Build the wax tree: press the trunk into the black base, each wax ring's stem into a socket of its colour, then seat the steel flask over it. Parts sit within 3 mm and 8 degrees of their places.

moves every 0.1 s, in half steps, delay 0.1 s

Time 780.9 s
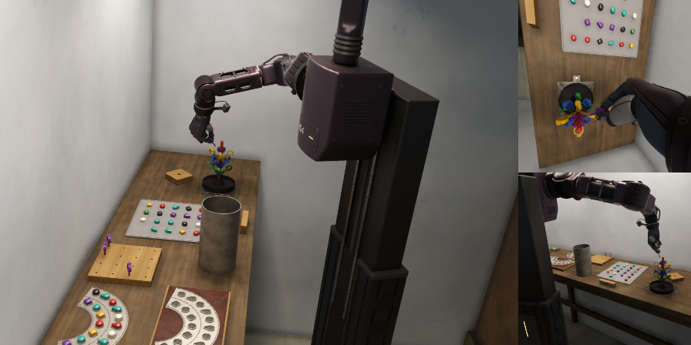C524 R475680700539570560444570456000t512534605i514543605m506537558r492535551l482534546e532613694

hold
R499500497
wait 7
R500500496
hold
hold
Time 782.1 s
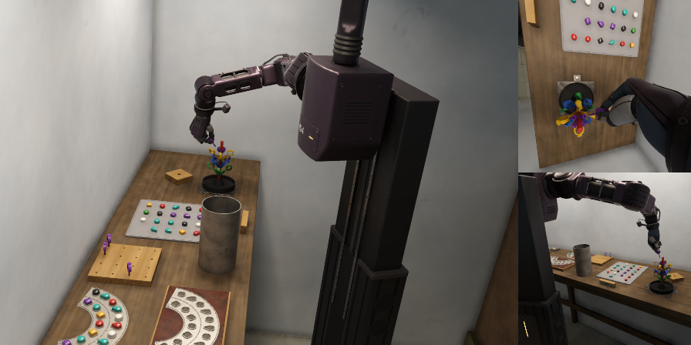C524 R475680699539570560444570456000t512534605i514543605m506537558r492535551l482534546e532614694

R499498497
hold
R503500499
R511506504501500498500
R515510506
R512512507
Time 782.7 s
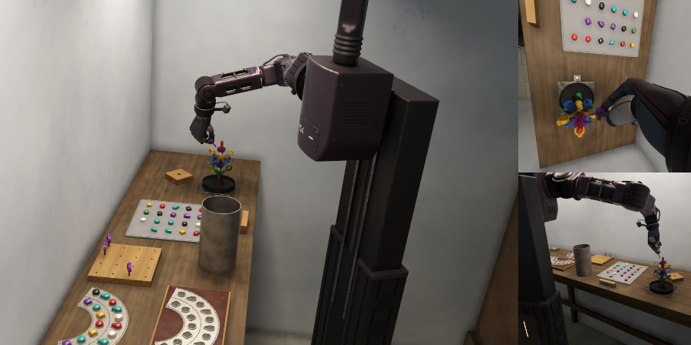C524 R476680700539570560444570456000t512534605i514543605m506537558r492535551l482534546e532614694

R503512506
R499512506
R500510504
R503508502
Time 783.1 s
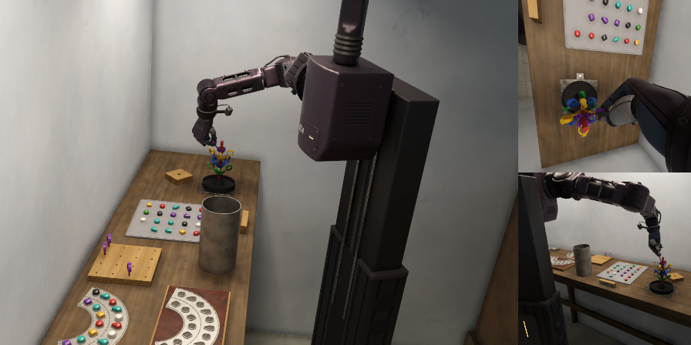C524 R477683702540569560444570456000t512534605i514543605m506537558r492535551l482534546e533614694

R506506501
hold
hold
hold
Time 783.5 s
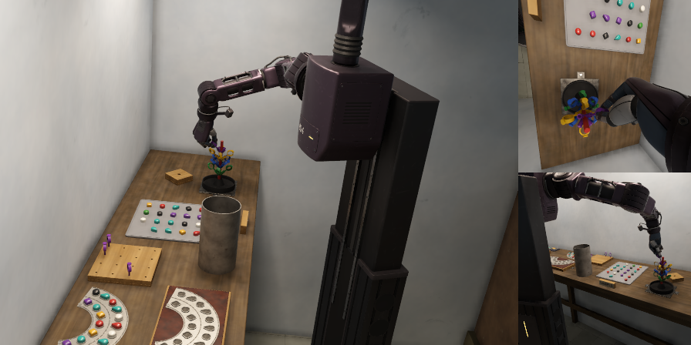C524 R478684702540569560444570456000t512534605i514543605m506537558r492535551l482534546e533615694

hold
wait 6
R503504502
R509510505
R509510505
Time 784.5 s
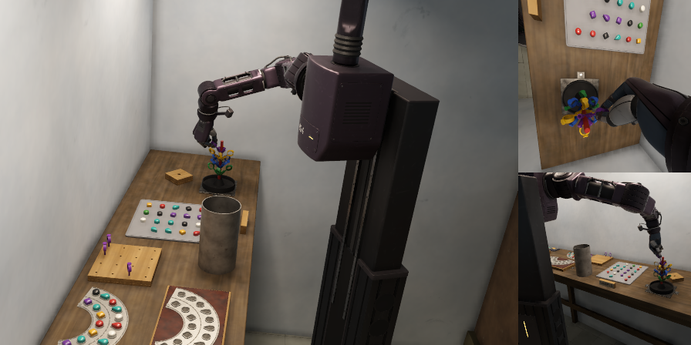C524 R478685703540569560444570456000t512534605i514543605m506537558r492535551l482534546e534615694

hold
hold
hold
hold
hold
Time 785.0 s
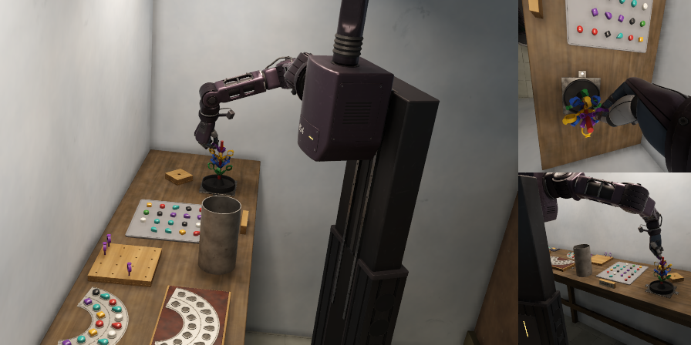C524 R479686703540569560444570456000t512534605i514543605m506537558r492535551l482534546e534615694

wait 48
Rt501504499i501496499
Rt500501500i500499500
Rt500498500i500501500
Rt500497500i499504500
Rt500494500i498511501m500500501
Rt500493499i498512499m500500502r500500502l500500501
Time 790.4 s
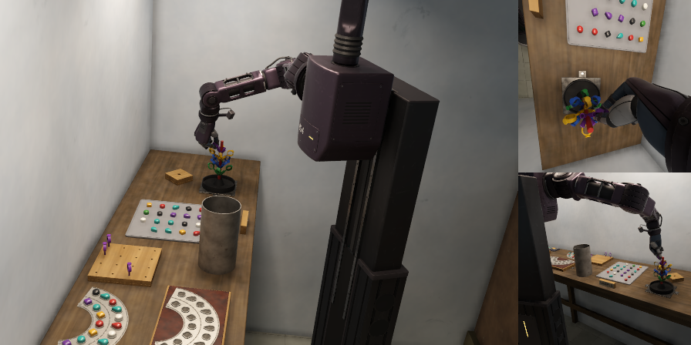C524 R479686703540569560444570456000t512530605i514543605m506537558r492535551l482534546e534615694

Rt501496499i499513498m500500503r500499502
Rt501499500i500506498m500500503r500499503l500500501
Ri500501500l500500501
Rl500500501
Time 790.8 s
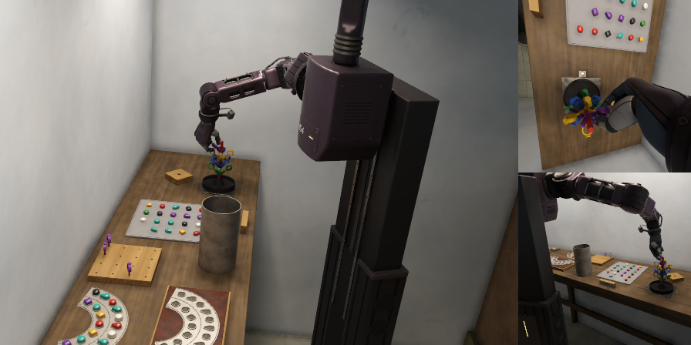C524 R479686703540569560444570456008t513526604i513555604m506537561r492534554l482534547e534615694

Rm500500501r500500501l500500501
Rl500500501
R497494494i500499500
R488482484l500499502
R477468471499502502500
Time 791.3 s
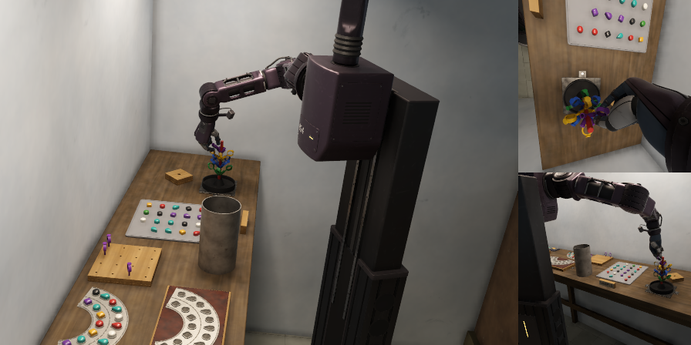C524 R478685703540569560444570456006t513526605i513553605m506537562r492534555l482534549e534615694

R464460454497502505500e474484501
R454466439492504509500e468486500
R448492429486508520500e469492498
R443516422482512529500
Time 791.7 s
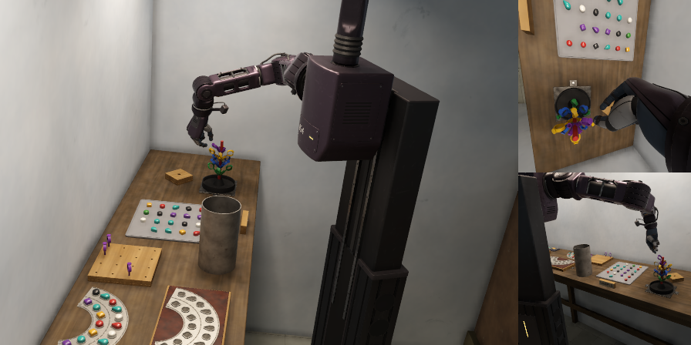C524 R471679694538573557440566455006t513526605i513552605m506537562r492534555l482533550e530613694

R443530422479514534500e482522492
R441534421476516535500e485534489
R441536418475514536500e486536488
R440536415475514536500e483536486
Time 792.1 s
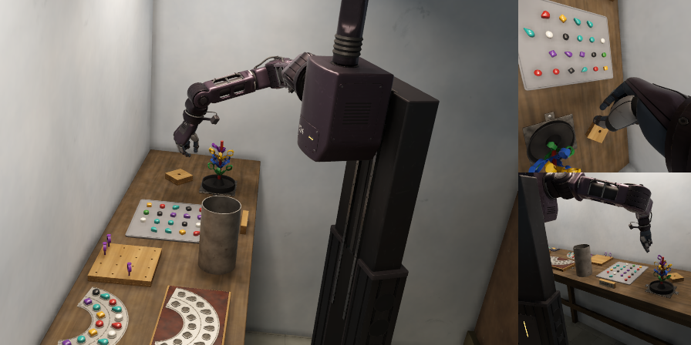C524 R460685680526586543424546454006t513526605i513552605m506537562r492534555l482533550e526616693

R437534412473512535500e483548481
R435532408474510534500e485566473
R432526404472506533500e487582463
R431518399473502531500
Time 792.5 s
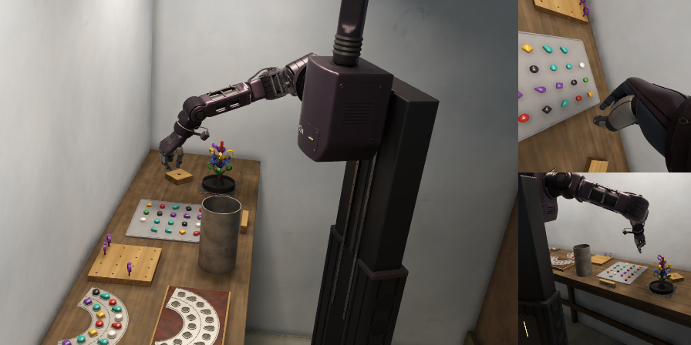C524 R446692661506597525413517455006t513526605i513552605m506537562r492534555l482533550e521628687

R431504394475496525500
R434494389479490518500
R441492384483490513500
R449498379488494514500
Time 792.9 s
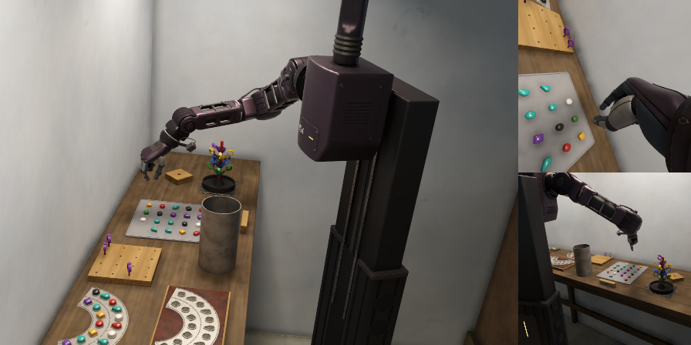C524 R434693643494599513413501450006t513526605i513552605m506537562r492534555l482533550e517638680

R458506380495500513500
R462512375497504514500
R467514376499508513500
R469516372502508513500
